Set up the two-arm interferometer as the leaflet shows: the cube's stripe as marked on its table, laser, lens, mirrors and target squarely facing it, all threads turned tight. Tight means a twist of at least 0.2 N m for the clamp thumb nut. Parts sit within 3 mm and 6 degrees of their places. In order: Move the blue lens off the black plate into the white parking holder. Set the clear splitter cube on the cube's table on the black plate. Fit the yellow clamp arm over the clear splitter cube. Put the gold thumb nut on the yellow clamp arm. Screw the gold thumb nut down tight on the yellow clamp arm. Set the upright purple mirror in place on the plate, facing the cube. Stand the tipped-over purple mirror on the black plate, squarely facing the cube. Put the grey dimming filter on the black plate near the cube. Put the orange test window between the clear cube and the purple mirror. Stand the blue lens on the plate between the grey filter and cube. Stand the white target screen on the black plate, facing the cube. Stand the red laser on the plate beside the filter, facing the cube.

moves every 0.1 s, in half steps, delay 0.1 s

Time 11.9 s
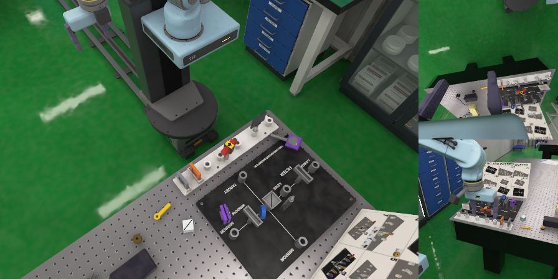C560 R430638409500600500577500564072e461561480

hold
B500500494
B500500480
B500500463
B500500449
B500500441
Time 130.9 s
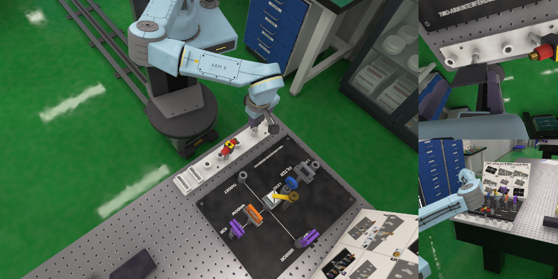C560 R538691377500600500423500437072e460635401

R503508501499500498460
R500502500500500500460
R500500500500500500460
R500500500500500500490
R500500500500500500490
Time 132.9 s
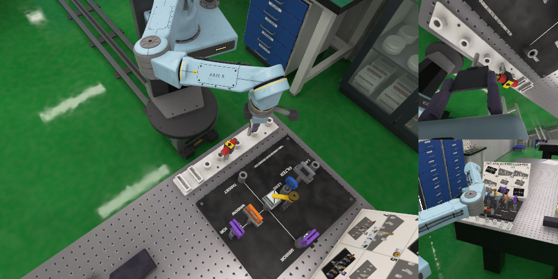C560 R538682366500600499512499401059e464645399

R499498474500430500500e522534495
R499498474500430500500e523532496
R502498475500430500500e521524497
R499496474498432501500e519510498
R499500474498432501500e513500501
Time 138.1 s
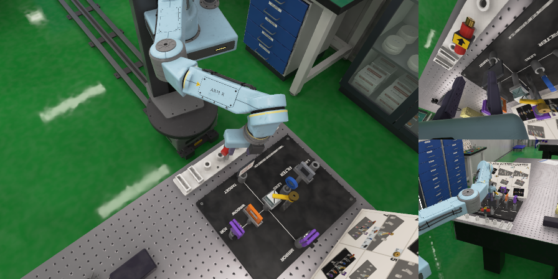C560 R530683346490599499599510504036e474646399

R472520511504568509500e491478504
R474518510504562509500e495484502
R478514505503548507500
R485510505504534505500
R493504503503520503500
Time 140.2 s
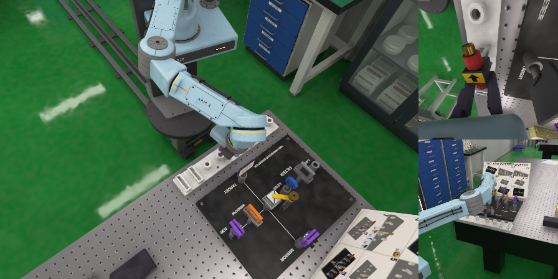C560 R519698352483598512578521441021e465645399

R503494501500504500500e502504499
R507486501500510500500
R518480501500520500500
R529474502500536500500
R539470504500548500500
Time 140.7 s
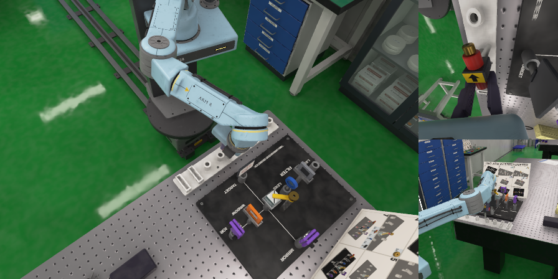C560 R520696352484598514573521435021e467644399

R543466503500556500500
R546466504500560500500
R548468505500562500500e538478507
R547472503500562500500
R549478502499562498500e530492504
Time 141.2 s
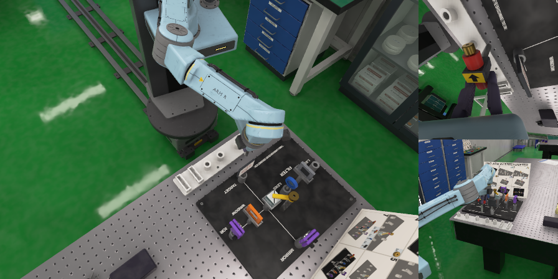C560 R532687353493598520530521407021e478636401

R549482502499562498500e524508500
R549488502500562500500e522514501
R549494502500562500500e520514500
R550498504499564498500e518510496
R547500503499564498500e513510499
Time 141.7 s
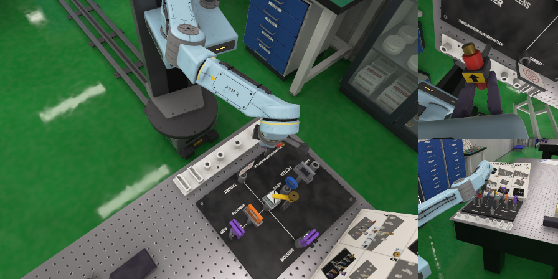C560 R546683353505598520473521406021e486637401

R549500502500564500500e517504503
R548500500500562500500
R548498500499562498500
R548498500499562498500e516494506
R547498501500562500500e518502505
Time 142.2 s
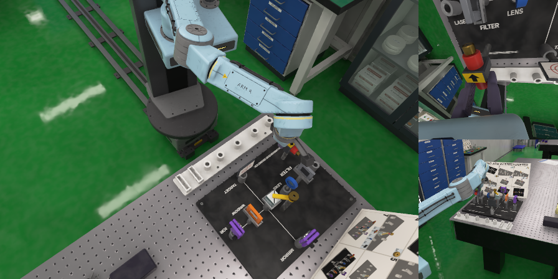C560 R559683354515598514425521438021e491637402

R549500502500562500500e521496508
R548500500498564501500e525490511
R547498501497564499500e526484510
R547500501499564498500
R547500501500562500500
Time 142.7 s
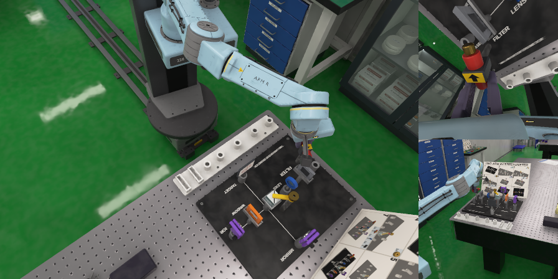C560 R572683354520598503403520491021e498635404

R546502499498562501500
R546500499498564501500
R547502501500562500500
R545502502500560500500
R540502502498556501500e552514523
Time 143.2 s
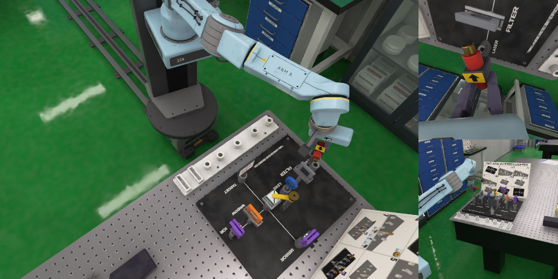C560 R585684354518598491414520547021e512633410

R533500500498546501500e544520520
R522502501498532501500e535516515
R511500500498518501500e520506511
R504500500500508500500
hold
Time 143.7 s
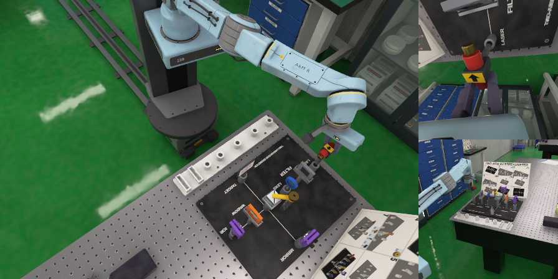C560 R592685354513598484437520575021e523637414

hold
hold
R500504500
R502510499501500502500
R501514497
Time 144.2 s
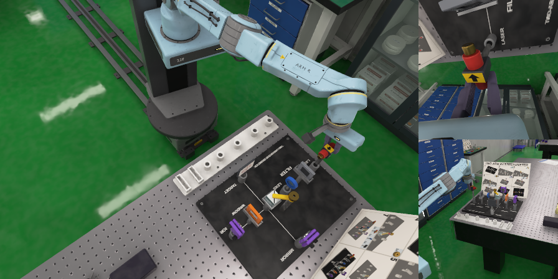C560 R592685354513598485438520576021e523637414

R500516500
R497520499
R499526498
R502532499
R501534502
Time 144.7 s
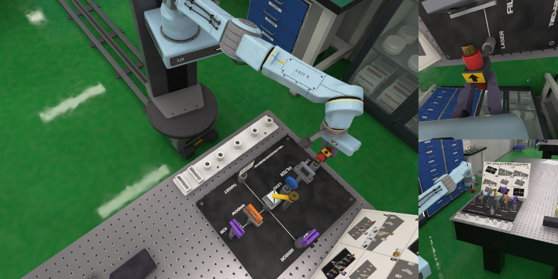C560 R592691354512598485438519576021e524640414

R501526502
R500516500
hold
hold
R500504500500500500515
